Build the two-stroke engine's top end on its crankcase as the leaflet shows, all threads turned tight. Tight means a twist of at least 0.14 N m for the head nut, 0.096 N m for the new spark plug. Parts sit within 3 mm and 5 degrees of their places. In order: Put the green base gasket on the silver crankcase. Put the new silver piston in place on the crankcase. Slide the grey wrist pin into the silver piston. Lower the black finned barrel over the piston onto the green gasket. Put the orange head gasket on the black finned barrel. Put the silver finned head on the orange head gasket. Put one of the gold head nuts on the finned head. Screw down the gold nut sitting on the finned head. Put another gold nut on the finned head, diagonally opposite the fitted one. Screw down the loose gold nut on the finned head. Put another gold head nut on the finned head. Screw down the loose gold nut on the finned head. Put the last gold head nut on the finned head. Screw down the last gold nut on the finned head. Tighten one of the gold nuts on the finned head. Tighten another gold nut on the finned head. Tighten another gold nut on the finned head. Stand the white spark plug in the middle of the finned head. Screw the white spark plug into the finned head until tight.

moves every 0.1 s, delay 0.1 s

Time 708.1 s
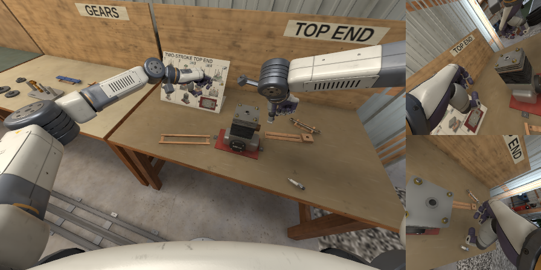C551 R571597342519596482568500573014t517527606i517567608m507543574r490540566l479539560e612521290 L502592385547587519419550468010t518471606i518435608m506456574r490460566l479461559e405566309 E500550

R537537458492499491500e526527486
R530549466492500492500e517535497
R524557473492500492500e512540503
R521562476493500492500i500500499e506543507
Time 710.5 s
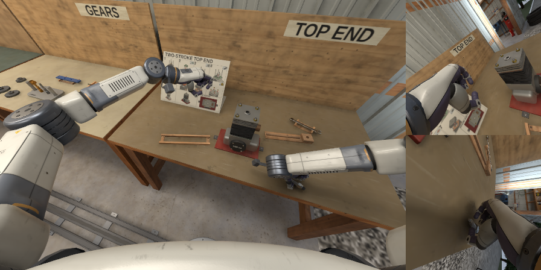C551 R599657311543582462567500575014t517527606i517567607m507543574r490540566l479539560e621564288 L502592385547587519419550468010t518471606i518435608m506456574r490460566l479461559e405565309 E500550

hold
hold
hold
R499501500
Rt501505500i501495500
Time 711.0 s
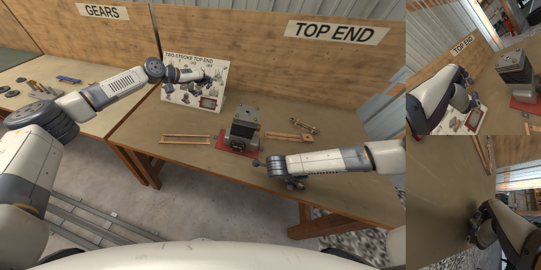C551 R599657311543582462567500575014t517527606i517567607m507543574r490540566l479539560e621564288 L502592385547587519419550468010t518471606i518435608m506456574r490460566l479461559e405565309 E500550

R499501500
hold
Rt500502500i500496501
Ri500496501
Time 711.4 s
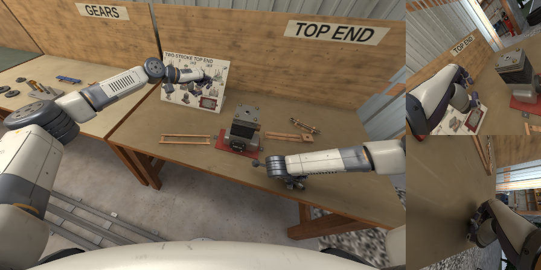C551 R599658311543582462567500575006t518532607i518562608m507543574r490540566l479539560e621564288 L502592385547587519419550468010t518471606i518435608m506456574r490460566l479461559e405565309 E500550

Rt500501500i500495500
Rt500503500i501494500
Rt500504500i501494500
Rt500502500i500497500
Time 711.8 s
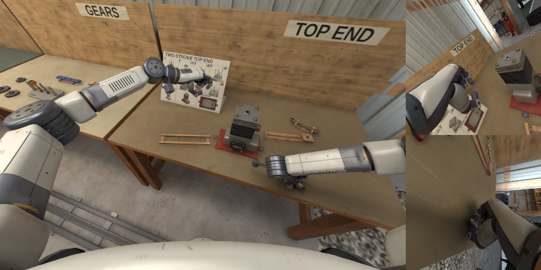C551 R599658311543582462567500575002t518533607i519556609m507543574r490540566l479539560e621564288 L502592385547587519419550468010t518471606i518435608m506456574r490460566l479461559e405565309 E500550

Rt500502498i500498498r500500499l500500499
Rt501505496i501495496m500500497r500500497l501500498
Rt501507496i502493495l501500497
Rm500500497r500500497
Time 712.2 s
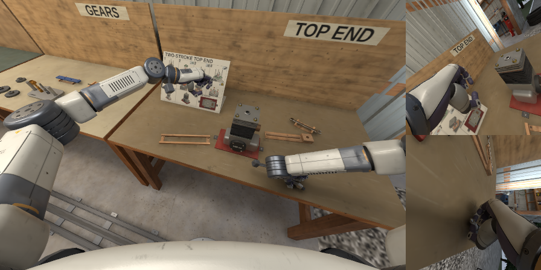C551 R599658311543582462567500575001t518534606i519556608m507543571r490540564l479539558e621564288 L502592385547587519419550468010t518471606i518435608m506456574r490460566l479461559e405565309 E500550

Rt500507497m500500497r500500497l501500497
Rt500504499i500495498m500500497r500500497
Rt500503499i500496498m500500497r500500497l500500498
Rm500500497r500501497l500501498
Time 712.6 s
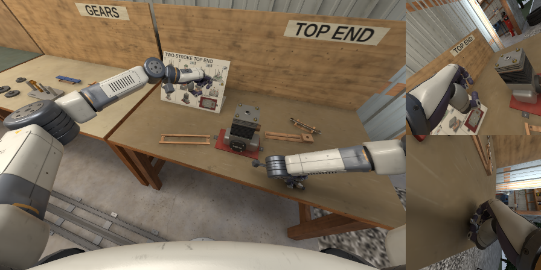C551 R599658311543582462567500575000t518534606i519556608m507543568r490540561l479539555e621564288 L502592385547587519419550468010t518471606i518435608m506456574r490460566l479461559e405565309 E500550

hold
R500498499m500501498
R500495499r500501499l500501499
R500488500
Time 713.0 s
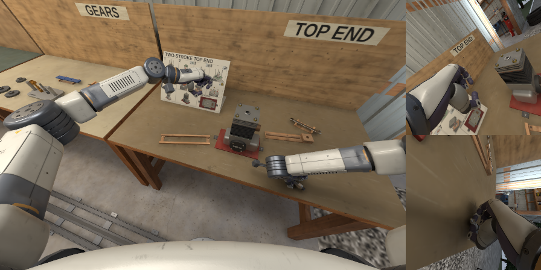C551 R599657310543582462567500575001t518534606i519556608m507544565r490541559l479540553e621564288 L502592385547587519419550468010t518471606i518435608m506456574r490460566l479461559e405565309 E500550

R500480501
R501473504502500502500
R503467508506500507500e516479479
R504461514510500512500r499501500e525480463
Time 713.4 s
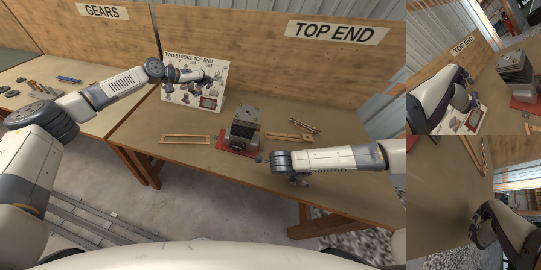C551 R599647312539585465566500575001t518534606i519556608m507545565r490541558l479541553e626558282 L502592385547586519420550468010t518471606i518435608m506456574r490460566l479461559e405565309 E500550

R505455519514499516500t501505498i501495497m500500499r499501499e529486448
R502452523516499518500i501494497l500501499e526489447
R495451527517499519500t501506497i501493496m500500498r500501498e518489455
R485455529517499519500t501507497i501492496l500501499e511490469
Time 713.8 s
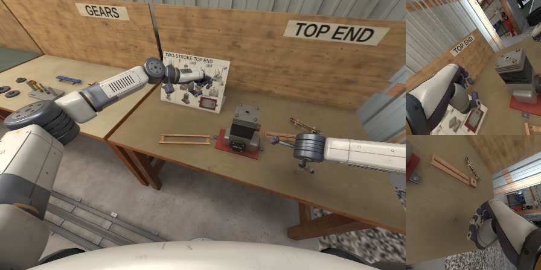C551 R599631321520596482566500575001t518534606i519556608m507545564r490542557l478541552e634554267 L502592385547586519419550468010t518471606i518435608m506456574r490460566l479461559e405566310 E500550

R477458531517499519500t501508496i501492495
R473460531516499518500
R472463530515499518500
R471465529515499518500
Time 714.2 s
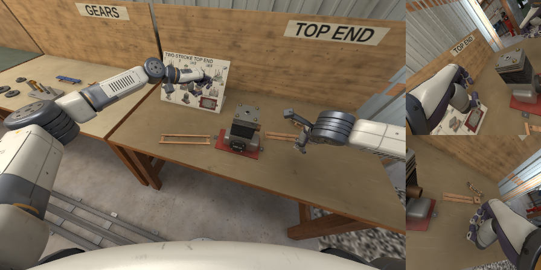C551 R587612335491599507564500577001t518534606i519556608m507544563r490543556l478542551e638550258 L502592385547586519420550468010t518471606i518435608m506456574r490460566l479461559e405565309 E500550

R468467529515500519500
R465469529515500518500
R462472529515499518500t500505498i501494497
R461475528515499518500i501495497m500501499l500500499
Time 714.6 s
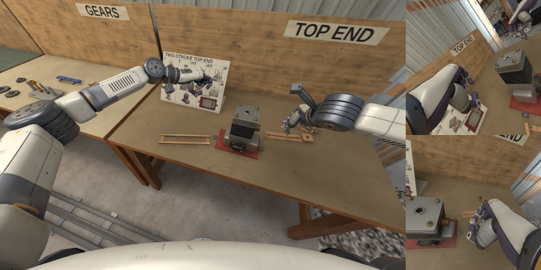C551 R572598348466590527564500577001t518534606i519556608m507544563r490543556l478542551e636549262 L502592385546587519419550468010t518471606i518435608m506456574r490460566l479461559e405565309 E500550

R460476527515499518500i501494497e494497518
R459477526515499518500t500506497i501493496e491496522
R458478527515499518500t501507497
R462482524513500516500t501508496i502492495
